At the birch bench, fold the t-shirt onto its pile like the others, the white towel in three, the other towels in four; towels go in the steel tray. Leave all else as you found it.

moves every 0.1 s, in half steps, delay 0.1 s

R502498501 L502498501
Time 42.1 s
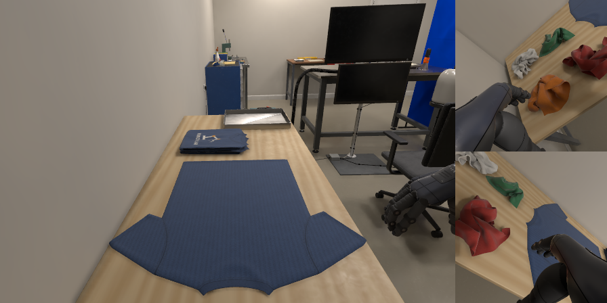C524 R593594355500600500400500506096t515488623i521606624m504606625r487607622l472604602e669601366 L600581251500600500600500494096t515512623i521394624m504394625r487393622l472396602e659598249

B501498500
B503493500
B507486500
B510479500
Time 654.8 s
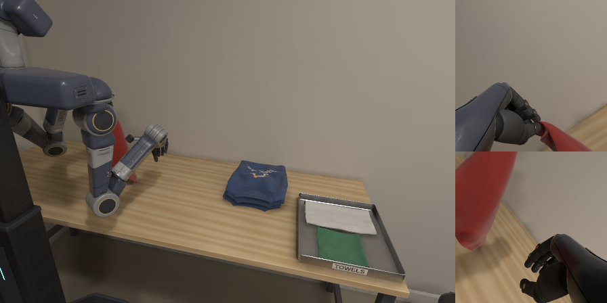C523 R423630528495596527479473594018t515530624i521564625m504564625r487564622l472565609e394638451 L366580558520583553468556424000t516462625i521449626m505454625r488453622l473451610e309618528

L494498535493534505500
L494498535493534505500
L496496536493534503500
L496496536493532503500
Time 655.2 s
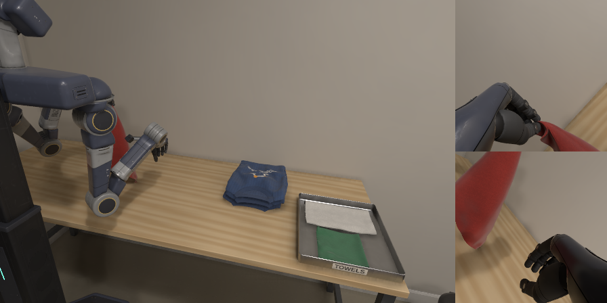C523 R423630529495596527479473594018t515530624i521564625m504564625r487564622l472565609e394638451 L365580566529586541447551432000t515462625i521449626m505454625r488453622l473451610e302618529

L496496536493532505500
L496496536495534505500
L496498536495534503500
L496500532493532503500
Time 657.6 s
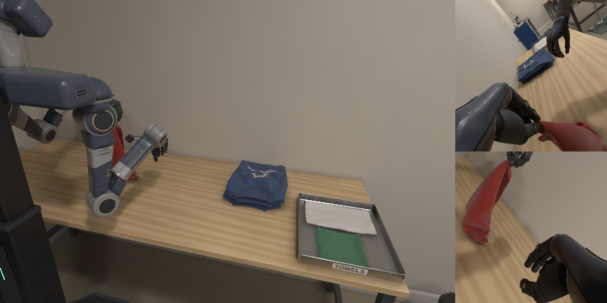C523 R423630529495596527479473594018t515530624i521564625m504564625r487564622l472565609e394638451 L360610579520598497403520516000t515461625i521449626m505456624r488453622l473451610e293611537

L487560449501500504500
L487560447501500504500
L489560447501500506500
L489562447
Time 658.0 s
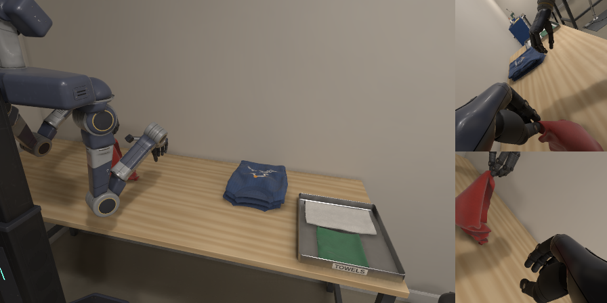C523 R423630529495596527479473594018t515530624i521564625m504564625r487564622l472565609e394638451 L357623568516599498403516516000t515461625i521449626m505456624r488453622l473451610e291622525

L487560447499500504500
L487558447499500504500
L487556447501500504500
L490556445501498504500
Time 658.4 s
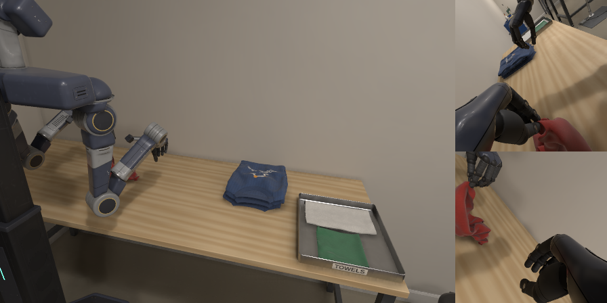C523 R423630529495596527479473594018t515530624i521564625m504564625r487564622l472565609e394638451 L355636556514599498402514516000t515461625i521449626m505456624r488453622l473451610e289631511

L488554443501498504500
L488552443499498506500
L488550445499498506500
L490552445501498504500
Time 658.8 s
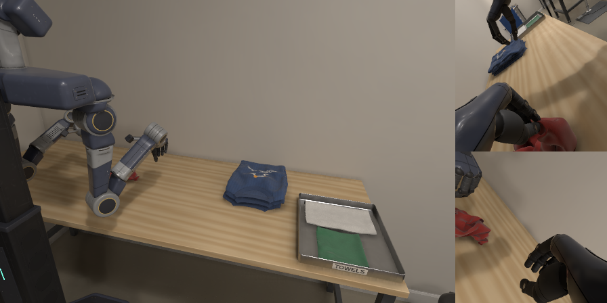C523 R423630529495596527479473594018t515530624i521564625m504564625r487564622l472565609e394638451 L352648544510599498401510514000t515461625i521449626m505456624r488453622l473451610e290636494

L490552443501496504500
L488552443
L487548447501498504500
L492528468
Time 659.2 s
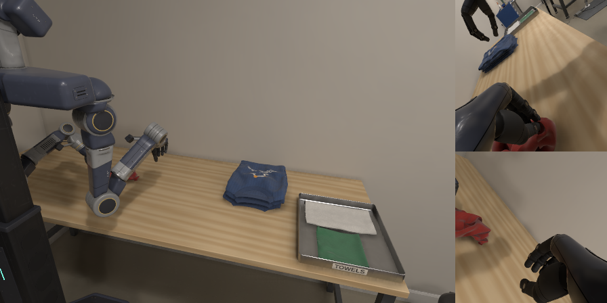C523 R423630528495596527479473594018t515530624i521564625m504564625r487564622l472565609e394638451 L350660532507600499401507512000t515461625i521449626m505456624r488453622l473451610e293638474

L498508489
hold
hold
L498500498
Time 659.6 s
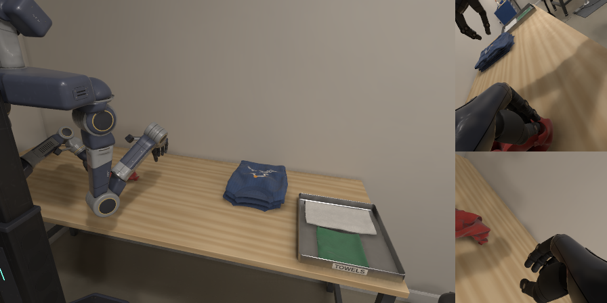C523 R423630529495596527479473594018t515530624i521564625m504564625r487564622l472565609e394638451 L350661532507600500401507511000t515461625i521449626m505456624r488453622l473451610e294638473

hold
hold
hold
hold
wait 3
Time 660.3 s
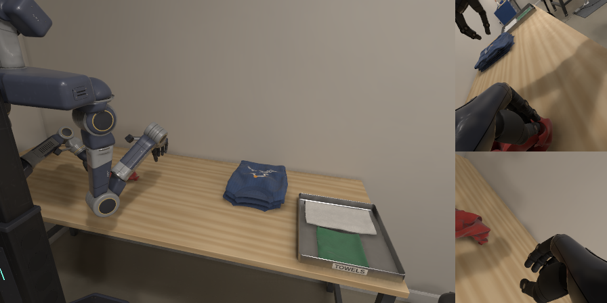C523 R423630529495596527479473594018t515530624i521564625m504564625r487564622l472565609e394638451 L350661531507600499401507512000t515461625i521449626m505456624r488453622l473451610e294638472

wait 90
R481502515498488500500t500492500i500508500m500508500r500508500l500509500 L486496498500492500500
R464506530494476497500t500491500i500509500m500509500r500509500 L472492497500486500500
R459508537492472497500 L466492496500484500500
R461508538494472497500l500503500 L466492498500486500500
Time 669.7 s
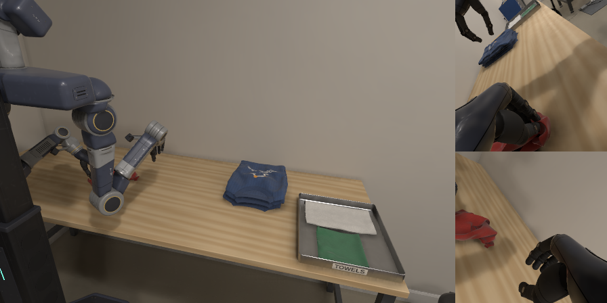C523 R417631534493597522466477591034t515522624i521572625m504572625r487572622l472574609e398638455 L345660531507600500400507503000t515461625i521449626m505456624r488453622l473451610e295637467

R459508537494472497500 L468492498498486500500
R459508537494474497500 L468492498498484500500
R459508535494474497500 L466492496500484500500
R459506535494472497500 L466492496500486500500
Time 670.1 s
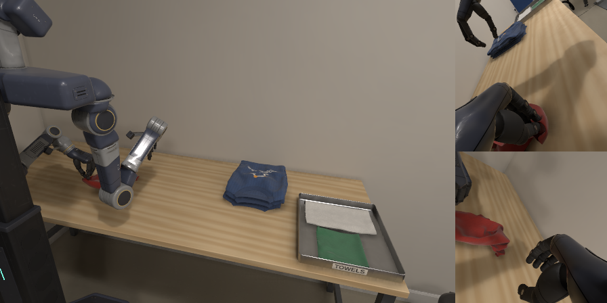C523 R408633542491598516447482583036t515521624i521572625m504573625r487573622l472575609e403637463 L338658531507600500401507491000t515461625i521449626m505456624r488453622l473451610e298636462

R457508537494472497500 L468494496500486502500
R455510537494472499500 L470494497500484502500
R451512536496474497500 L472494497500486500500
R447514535497478495500 L472496497500488500500
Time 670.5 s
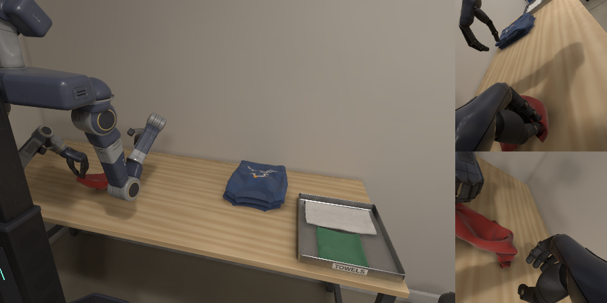C523 R398636550491599509430487571036t515521624i521573625m504573625r487573622l472575609e407635472 L332657530507600501402507481000t515461625i521449626m505456624r488453622l473451610e301635458

R443516532497478495500 L472498495500488500500
R439518534499478496500 L474498495500488500500e519492485
R439520534499478496500 L476498496500488502500
R439520532497480495500 L476498496500488502500
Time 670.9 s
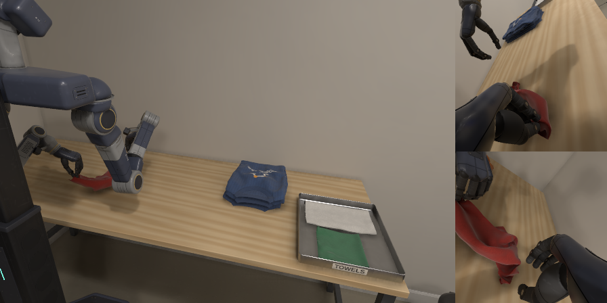C523 R385640558493600505419491558036t515521624i521573625m504573625r487573622l472575609e408633479 L326657530507600501404507472000t515461625i521449626m505456624r488453622l473451610e305633455

R439520534496480497500 L476498498500488500500
R439520534498478498500 L476496498500488500500
R440520530499478496500 L478498496500488500500
R440520526499480496500 L482498497500488500500
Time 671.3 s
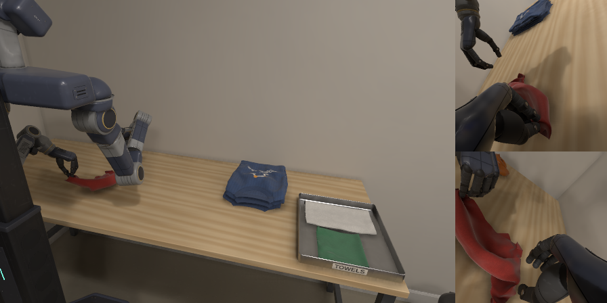C523 R371645565496600502410496544036t515521624i521573625m504573625r487573622l472575609e407629488 L321656529506600502407507463000t515461625i521449626m505456624r488453622l473451610e307632452

R443522520500486498500 L486498498
R445524514500492498500 L491500496
R446526508500494498500
R448526509500494500500 L496500497
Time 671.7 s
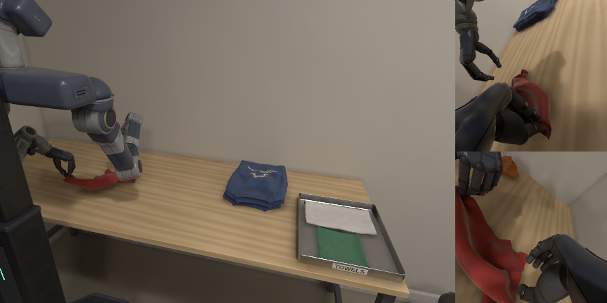C523 R359650569498600500407498536036t515521624i521573625m504573625r487573622l472575609e403627493 L319656529506600502409507460000t515461625i521449626m505456624r488453622l473451610e308632452

R448526507500494500500
R448526507502494500500 L498498498
R448526507502494498500 L498498498
R452524506500494498500
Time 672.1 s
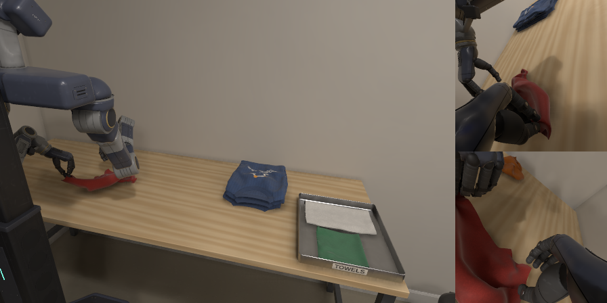C523 R348657571499600500405499532036t515521624i521573625m504573625r487573622l472575609e400625496 L318656529506600502409507460000t515461625i521449626m505456624r488453622l473451610e308632452

R471514503500496500500 L498500498
hold
R500498498 L501498496
hold
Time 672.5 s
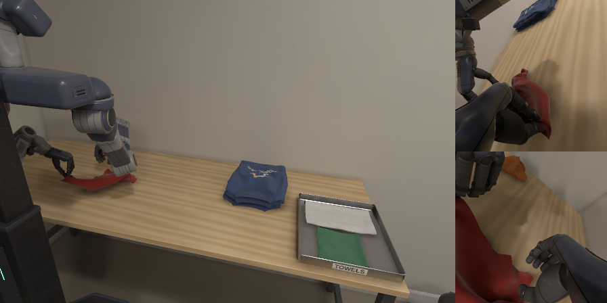C523 R344659572499600500405499530036t515521624i521573625m504573625r487573622l472575609e398624497 L318656529506600502409507460000t515461625i521449626m505456624r488453622l473451610e308632452

hold
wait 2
R502498498
hold
hold
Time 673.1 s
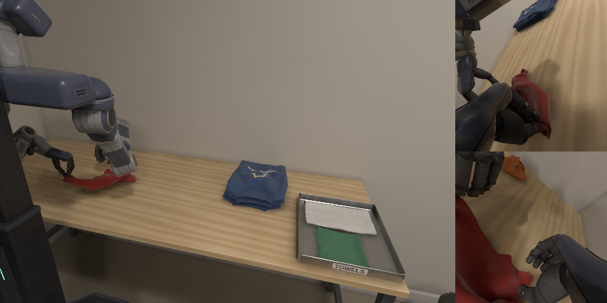C523 R344659572499600500405499530036t515521624i521573625m504573625r487573622l472575609e398624497 L318656529506600502409507460000t515461625i521449626m505456624r488453622l473451610e308632452

hold
R496510511500502500500
R491522527500504500500
R488526532500506500500
R488526532502506500500
